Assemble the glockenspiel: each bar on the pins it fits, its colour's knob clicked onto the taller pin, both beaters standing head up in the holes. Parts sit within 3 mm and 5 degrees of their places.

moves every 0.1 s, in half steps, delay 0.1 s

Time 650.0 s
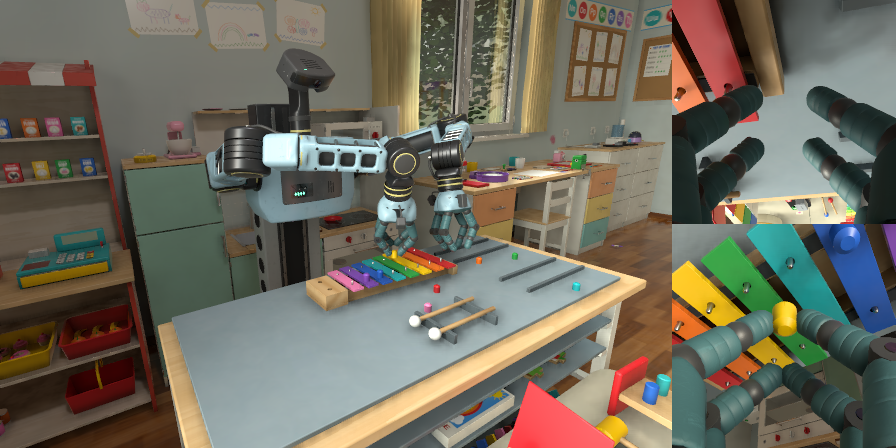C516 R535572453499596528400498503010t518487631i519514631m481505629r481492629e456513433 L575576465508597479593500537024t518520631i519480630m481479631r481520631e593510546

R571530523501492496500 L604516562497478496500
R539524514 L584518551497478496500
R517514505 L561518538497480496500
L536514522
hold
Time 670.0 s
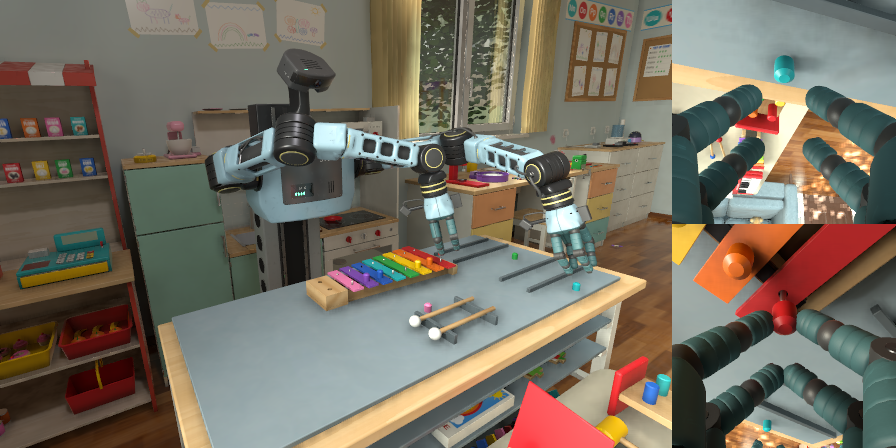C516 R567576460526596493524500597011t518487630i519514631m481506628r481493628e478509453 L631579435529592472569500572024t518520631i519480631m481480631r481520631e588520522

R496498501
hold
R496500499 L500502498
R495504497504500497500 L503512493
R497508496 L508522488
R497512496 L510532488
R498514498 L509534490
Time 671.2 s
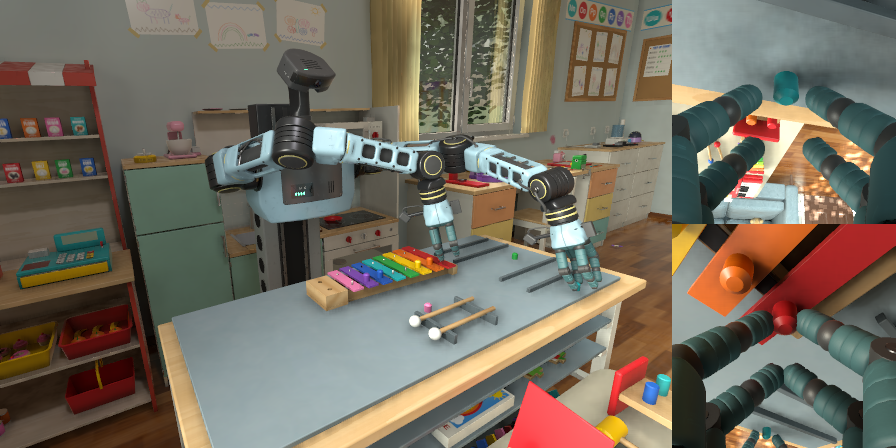C516 R567579460527596495524498597011t518487630i519514631m481506628r481493628e477510451 L633588432529591471570500572024t518520631i519480631m481480631r481520631e586525518

L496500503
hold
hold
Rt500504499i500493497m500498499
Rt500501500i500498499m500499500r500501500
R498492500t500499500i500501500m500501500r500499500
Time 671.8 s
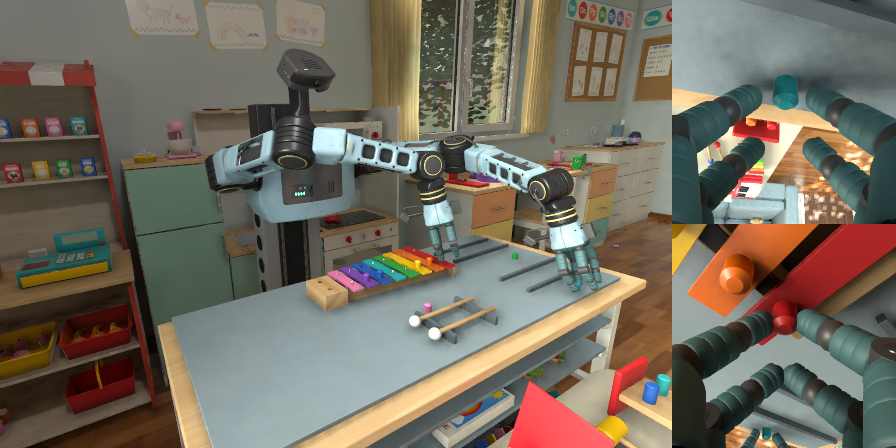C516 R567579460527596495524498597011t518487631i519514631m481507628r481493628e477510451 L633588433529591471570500572024t518520631i519480631m481480631r481520631e586525518

R498484500t500497500i500503500m500503500r500497500
R496476503498500502500t500497500i500503500m500504500r500496500
R496474503m500503500r500497500
R497480505i500501500m500505501r500495501
Rt500499500m500506502r500495502
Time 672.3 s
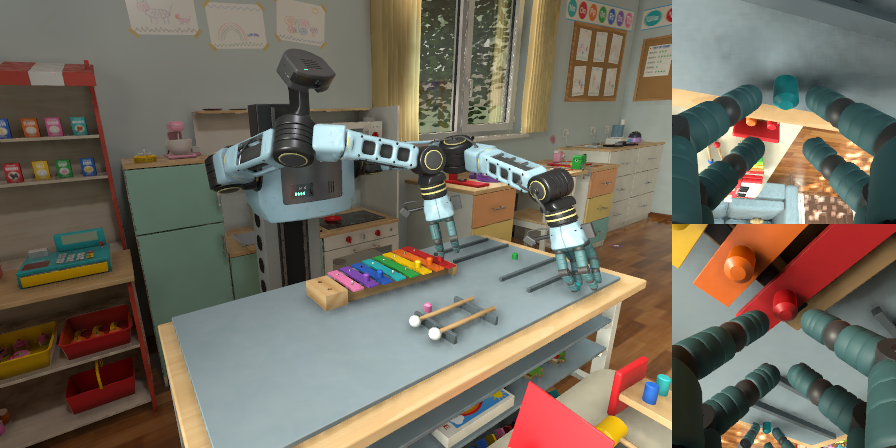C516 R566576460526596494524499597018t518484631i519518631m481510629r481489629e477509452 L633588433529591471570500572024t518520631i519480631m481480631r481520631e586525518

Rt500498500m500506502r500494502
R496498501
Rm500503501r500497501
hold
Rt500504500i500496500m500496500r500504500 Lt500495500i500506500m500506500r500495500
R496500501498500500500m500496500r500504500 L498498500
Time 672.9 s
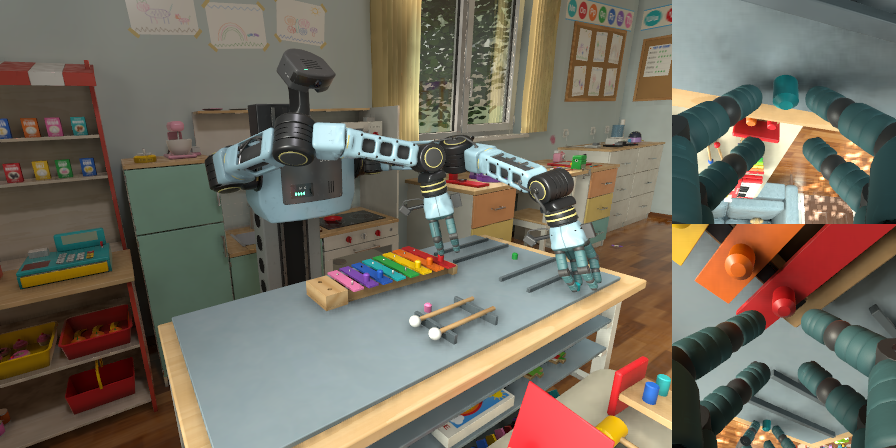C516 R566575460526596494524499597020t518482631i519518631m481517631r481483631e477509452 L633588433529591471570500572024t518520631i519480631m481480631r481520631e586525518

Rt500504500i500496500m500496500r500504500 L498500502500498500500t500495500m500506500r500495500
R496502501t500504500i500496500m500496500r500504500 Lt501495500i500506500m500506500r500495500
R498508500t500504500i500496500m500496500r500504500 L498498502t501499500i500502500m500502500r500499500
R498516500500502500500t500504500i500496500m500496500r500504500 L498496502t500496498i500507497m500506497r500494498
R498524500t500504500i500496500m500496500r500504500 L496488501t500494497i500511495m500509496r500491496
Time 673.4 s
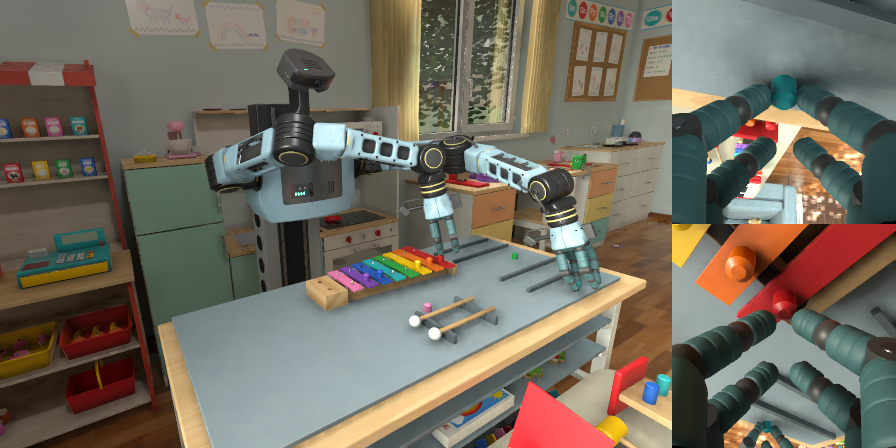C516 R566577460525597494524500597006t518489631i519511631m481510631r481490631e478509452 L634588433529591472569500572012t519514631i519486632m481488631r481514631e586526518

R498526500t500504500i500496500m500496500r500504500 L496476501
R498522500t500499500i500501500m500496500r500504500 L496468501t500493498m500506498
Rt501500500m500498500r500502500 L498466500
R500520500t501503499i500495498m500496498r500504498 L500476500
Rt501505498i500492497m500493496r500507496
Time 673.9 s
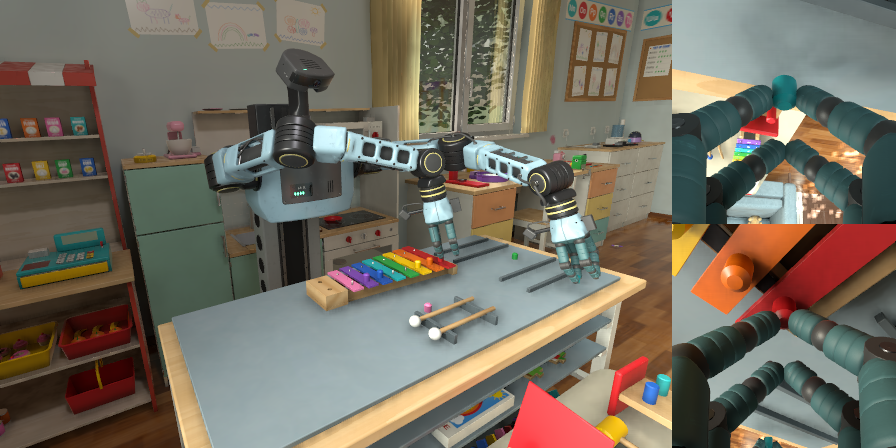C516 R566578460525597493525500597004t518491630i519511630m481507631r481493631e478510453 L633584433530591471569500572010t519513631i519487631m481494629r481508628e586524518

Ri500492498 L498492500
Rr500506497
hold
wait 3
L500500498
hold
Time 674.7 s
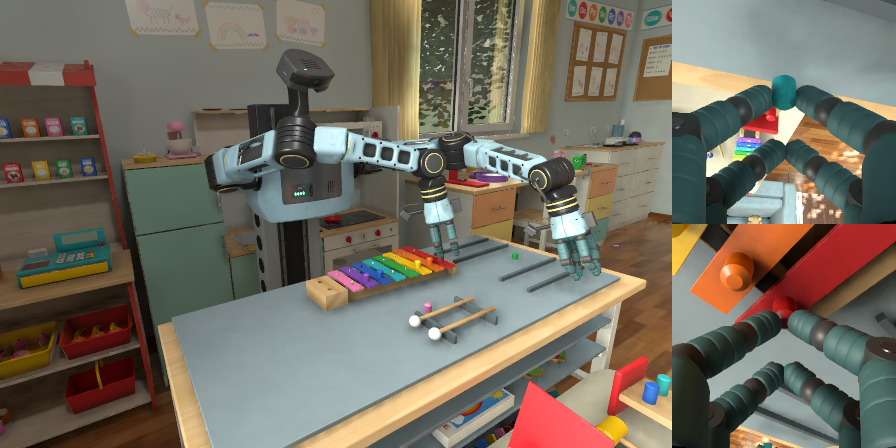C516 R566579460525597493525500597003t518491630i519510630m481506630r481494630e478511453 L633582433530591471569500572010t519513631i519487631m481494629r481508628e586523518

L500500498
hold
hold
R496496503t500503499i500494498m500496498r500504498 L488494502500504500500
R494476501t500501500i500498500m500499500r500501500 L472488503500512500500
R487468494t500499500i500501500m500501500r500499500 L444482505500518500500e513470532
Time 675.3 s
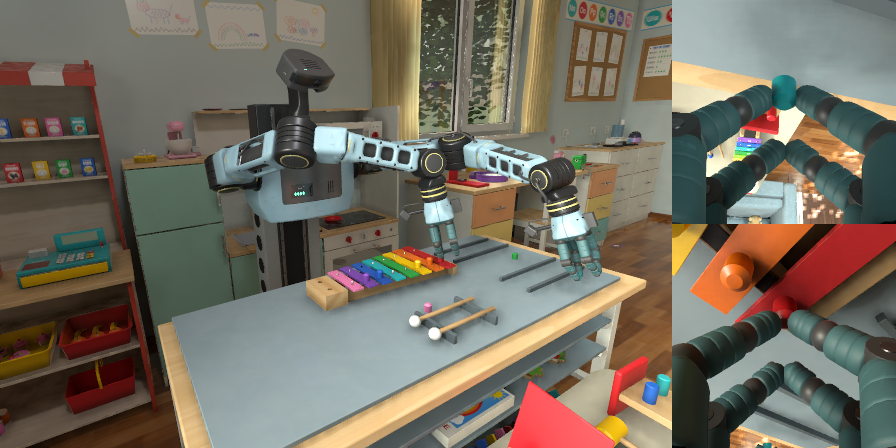C516 R566578460525597493525500597003t518491630i519510630m481506630r481494630e478510453 L633582433529591471569500572010t519513631i519487631m481494629r481508628e586523518

R473464484500504498500t500496500i500504500m500503500r500497500 L416478508500522498500e517466540
R448466468500506500500t500490501i500511501m500512500r500488500 L390476510500526498500e515464544
R429472453500506500500t500491501i500509501m500512500r500488500 L374480513500528500500
R411474438500508500500t500493501r500490501 L364484513502528500500i501510496
R399476428500508500500i500503501m500506501 L360486513502528502500i501510496
